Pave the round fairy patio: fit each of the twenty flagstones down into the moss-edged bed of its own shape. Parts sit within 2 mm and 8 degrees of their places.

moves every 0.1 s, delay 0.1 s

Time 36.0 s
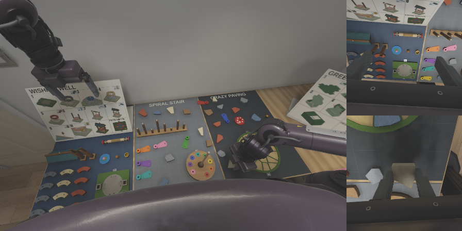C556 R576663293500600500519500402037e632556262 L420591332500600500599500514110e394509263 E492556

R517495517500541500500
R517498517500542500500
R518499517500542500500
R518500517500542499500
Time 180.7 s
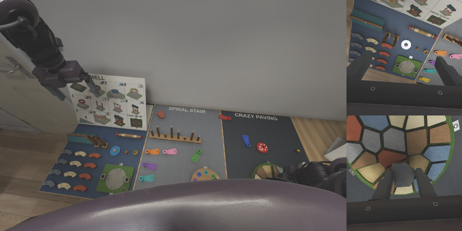C556 R613662266500600501457501409040e626542212 L420591333500600500599500514110e394509264 E492556

R495505490500498500500
R498503496500499500500
hold
hold
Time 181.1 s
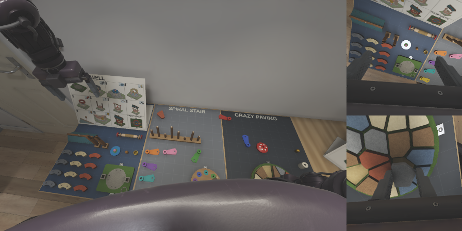C556 R611665261500600500461500408040e625541210 L419592333500600500599500514110e394510264 E492556

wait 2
R500500499
R501501500
R500500500
hold
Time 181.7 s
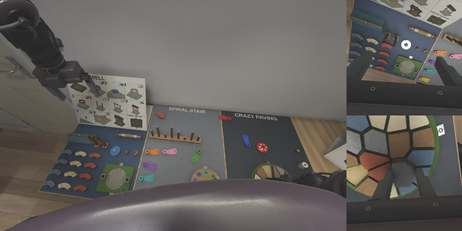C556 R611665261500600500461500408040e625541210 L420592333500600500599500514110e394510264 E492556

hold
hold
R500505499
R500511499
R500511499
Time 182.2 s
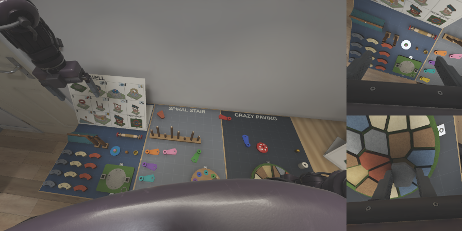C556 R611666261500600500460500408040e626542211 L420592333500600500599500514110e394510264 E492556

R500507499500500500510
R499503499500500500507
hold
hold
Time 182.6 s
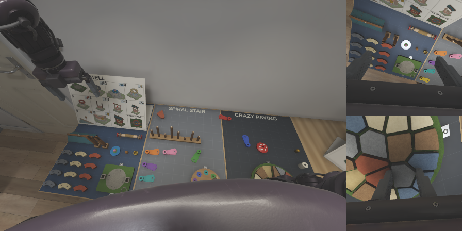C556 R611670261500600500461500408040e627543213 L419592333500600500599500514110e393510264 E492556

hold
hold
hold
hold
R500490499
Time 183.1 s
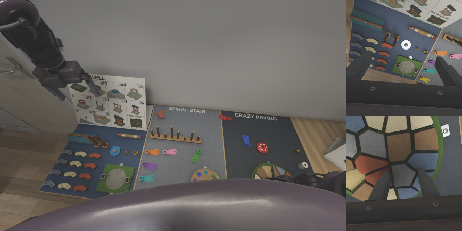C556 R611670261500600500461500408047e627543214 L420592333500600500599500514110e394510264 E492556

R499482502500500500524
R494485515501499501500e501502502
R488492530501498501500e509512518
R484497542501497501500e516516537
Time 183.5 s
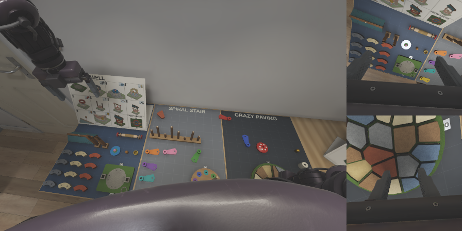C556 R609664266499600501461500408047e627542213 L420591333500600500599500514110e394509265 E492556

R482499548500497501500e517518548
R479499548500498501500
R477498548501498502500
R476499545501498502500
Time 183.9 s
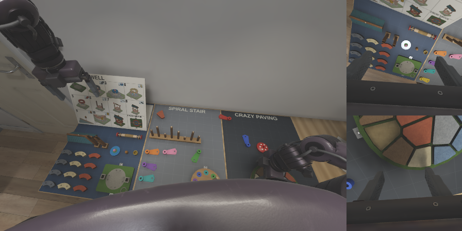C556 R600663286498600501465500406071e633549231 L419591333500600500599500514110e394509264 E492556

R473499544501498501500
R471499544501497501500
R469499544501497502500
R468499543
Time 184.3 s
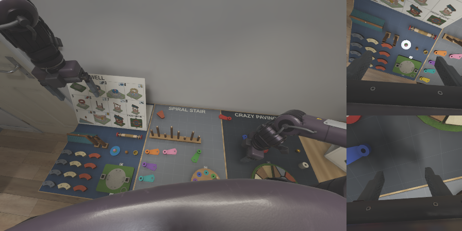C556 R589663307495600502469500405071e633551256 L420591333500600500599500514110e394509264 E492556

R467499541500498501500
R465499538500497501500
R463499537501497502500
R461499536501497502500
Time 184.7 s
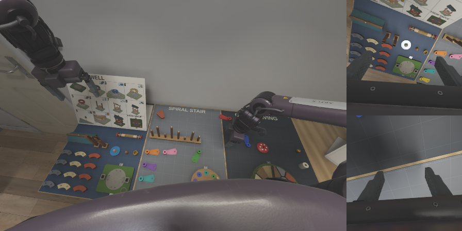C556 R573663325493600502472500404071e625553279 L420591332500600500599500514110e394509263 E492556

R460499534501498501500
R459498533501498501500
R458498531501498502500e465502535
R456499529501498502500e463502532
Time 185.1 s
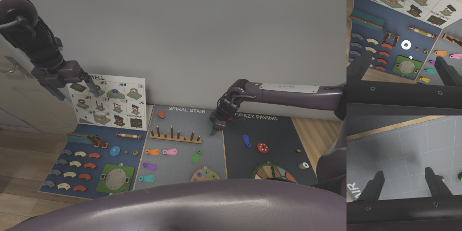C556 R555663341491600502476500403071e613555296 L420591332500600500599500514110e394509263 E492556

R455499527501497501500
R454499524501497501500
R453499523501498502500
R452499522501498502500
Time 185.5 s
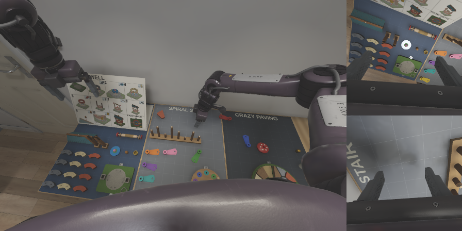C556 R535663353488599503479500402071e596557309 L420591332500600500599500514110e394509263 E492556

R451499519501497502500
R450499517
R450499516500498501500e446505510
R450499514500497502500e444504507
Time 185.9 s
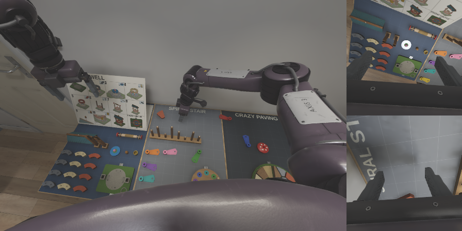C556 R513663362486599502483500402071e577561316 L420591332500600500599500514110e394509262 E492556

R451499512501497502500
R458500509501498501500
R467500506501498501500
R479500503501498501500
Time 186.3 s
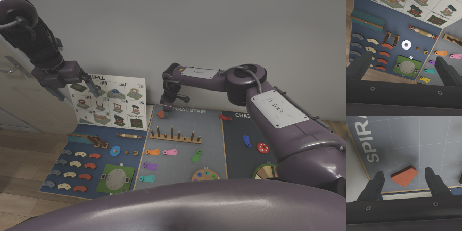C556 R493664367484599502487500401071e554563317 L420591332500600500599500514110e394509262 E492556

R489501501
R497500500
R500499499
hold
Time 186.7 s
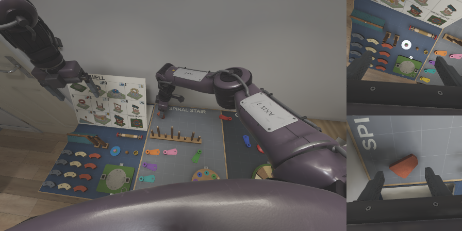C556 R488664368483599502488500401071e545564316 L420591332500600500599500514110e394509263 E492556

hold
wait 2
R503499498
R504498497
hold
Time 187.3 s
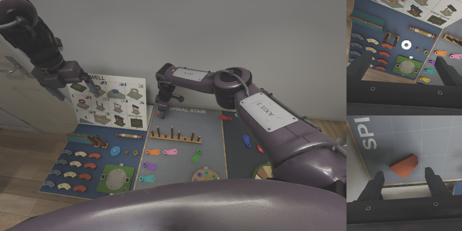C556 R488664368483599502488500401071e545564316 L420591332500600500599500514110e394509263 E492556

hold
hold
R500512499
R499522500
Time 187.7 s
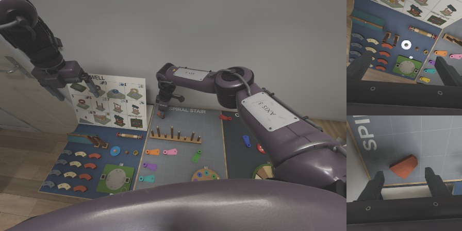C556 R488664368483599502488500401071e546564316 L420591332500600500599500514110e394509263 E492556

R499518499
R500510499
hold
R502500498
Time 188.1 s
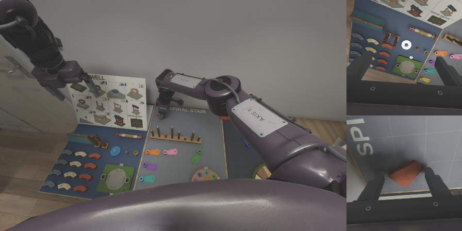C556 R487672369483599502488500401071e540570313 L420591332500600500599500514110e394509262 E492556

R503499498500501501481
hold
hold
hold
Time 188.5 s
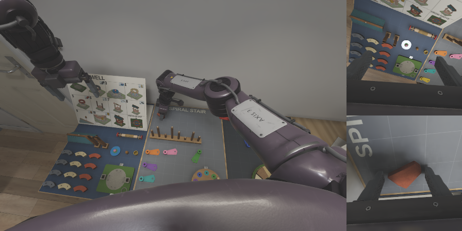C556 R487672369483598502487500401071e540570313 L420591332500600500599500514110e394509263 E492556

hold
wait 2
R502499498
R502499498501500500490
hold
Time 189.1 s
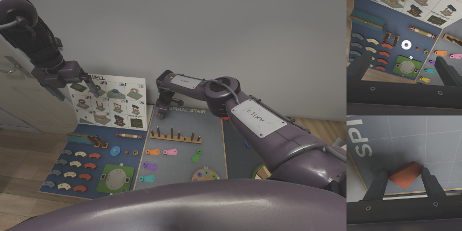C556 R487672369483598502487500401059e540570313 L420591332500600500599500514110e394509263 E492556

R502499498500500500500
hold
hold
hold
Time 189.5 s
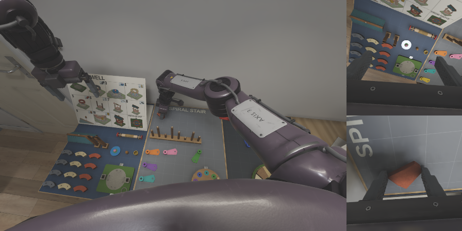C556 R487672369483598502487500401059e540570313 L420591332500600500599500514110e394509263 E492556

hold
R502489498
R504480497
R515477495500502500500
R528479492500504500500
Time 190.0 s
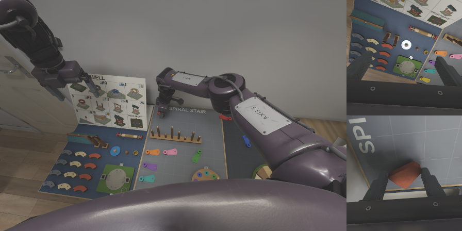C556 R487668369483598503487501401059e544567315 L420591332500600500599500514110e394509262 E492556

R541484489500505500500e550487507
R550492486499505500500e554490500
R554498483499504500500e555495494
R553499482500504500500e551496491
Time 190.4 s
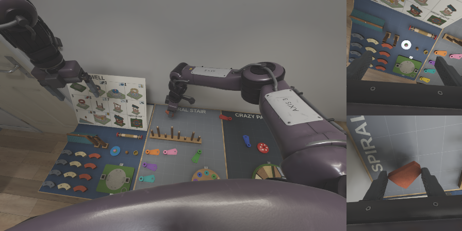C556 R504662365483599504480501402059e567561317 L420591332500600500599500514110e394509262 E492556

R551499481500505500500e548496487
R551499481499505500500e546496483
R551500479499505500500e544497480
R551500477500505500500e542497477
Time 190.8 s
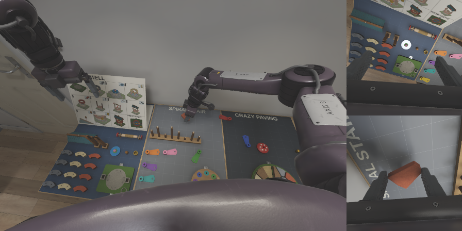C556 R527661357484598505473501404059e590559311 L420591332500600500599500514110e394509263 E492556

R550500476500505500500e540495474
R549500475500504500500e537493472
R548499474500504500500
R547499473499505500500
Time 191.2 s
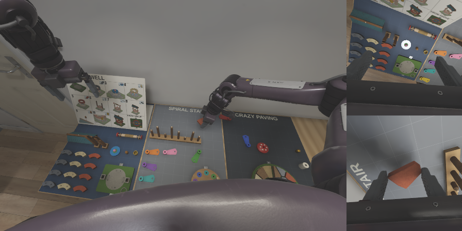C556 R549662347484598507466501406059e610557299 L420591332500600500599500514110e394509263 E492556

R546500470499505500500
R545500469500505500500
R545499468500505500500
R544499467500505500500
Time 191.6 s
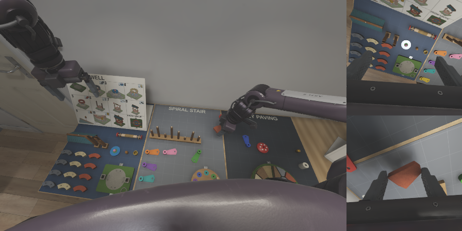C556 R570662334484598507459500409059e624555281 L420591332500600500599500514110e394509263 E492556

R542500465500505500500
R541500464500505500500
R540499464500505500500
R539499463500505500500
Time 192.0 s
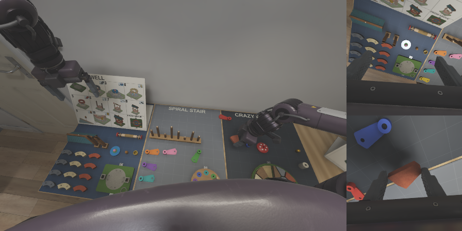C556 R589662319485598509452500412059e632551260 L420591332500600500599500514110e393509263 E492556

R538499461500504500500
R538499460500504500500e501492454
R536500459500505500500
R533501460500505500500
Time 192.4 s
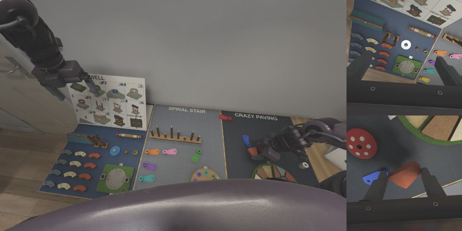C556 R607662303485598510446500416059e634547239 L420591332500600500599500514110e393509263 E492556

R528502464499505499500
R521504473500505499500
R514505482500504500500e497499488
R507505490500503500500
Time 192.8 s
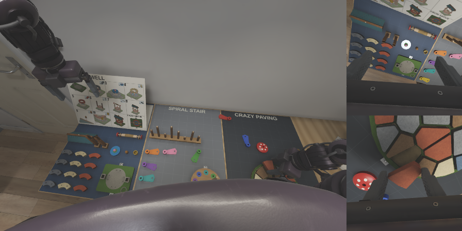C556 R619663288486598511439500420059e631543226 L419591333500600500599500514110e393509264 E492556

R502503496
hold
R499499499
hold
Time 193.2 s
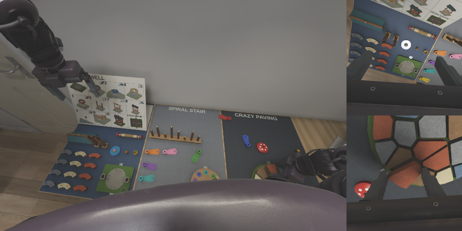C556 R621665285487599511437500422059e631543224 L419591333500600500599500514110e394509264 E492556

hold
hold
R498499500
R497499500
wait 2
